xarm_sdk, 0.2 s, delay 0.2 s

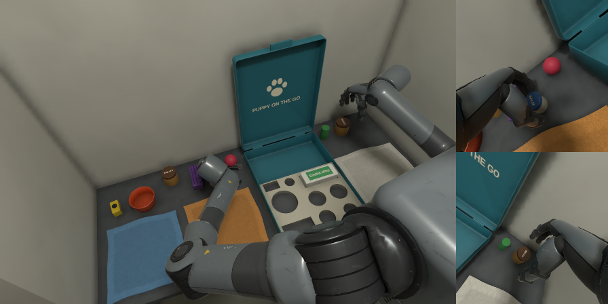R 556 -324 178, 0 1 -100, 99 -14 -1, 80, tips 17 -2 124, 28 94 125, 6 95 125, -17 95 121. L 630 216 40, 0 0 -100, -99 14 0, 62, tips 17 -7 123, 27 -86 124, 6 -86 125, -13 -40 67. Base. Camera 6 382 930, 61 -23 -76, -44 -89 -9
right.set_servo_cartesian([556.2, -324.2, 178.1, -179.7, -0.3, 81.9])
right.set_gripper_position(707)
right.move_thumb(17.1, -1.8, 123.6)
right.move_index(27.9, 94.3, 125.0)
right.move_middle(5.6, 94.7, 124.7)
right.move_ring(-16.9, 94.9, 121.2)
left.set_servo_cartesian([630.4, 216.5, 39.7, -179.9, 0.1, -98.3])
left.set_gripper_position(551)
left.move_thumb(17.1, -7.4, 123.5)
left.move_index(27.1, -85.8, 124.2)
left.move_middle(5.6, -86.5, 124.6)
left.move_ring(-13.1, -40.4, 66.8)
base.move(0.0, 0.0, 0.0)

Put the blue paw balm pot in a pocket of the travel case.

right.set_gripper_position(708)
right.move_thumb(17.2, -1.8, 123.6)
right.move_index(28.2, 94.5, 125.0)
right.move_middle(5.6, 94.9, 124.7)
right.move_ring(-17.2, 95.0, 121.2)
left.set_servo_cartesian([630.6, 216.5, 40.0, -179.9, 0.0, -98.2])
left.set_gripper_position(417)
left.move_thumb(17.1, -14.9, 123.5)
left.move_index(26.2, -76.7, 124.3)
left.move_middle(5.6, -78.2, 124.7)
left.move_ring(-13.1, -40.0, 66.6)
